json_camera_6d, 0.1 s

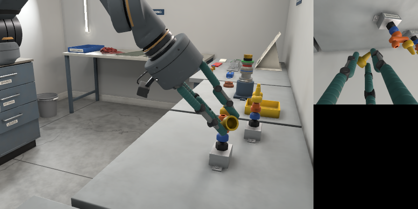R 141 34 594, 65 70 31, -42 -2 91, 36. Camera 369, 1 -95 -30
{"arm": {"position": [0.141, 0.034, 0.594], "rotation": [-0.637, 0.718, -0.280, -0.419, -0.018, 0.908], "gripper": 0.036}}

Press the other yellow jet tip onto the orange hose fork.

{"arm": {"position": [0.145, 0.014, 0.603], "rotation": [-0.624, 0.780, 0.055, -0.202, -0.229, 0.952], "gripper": 0.000}}
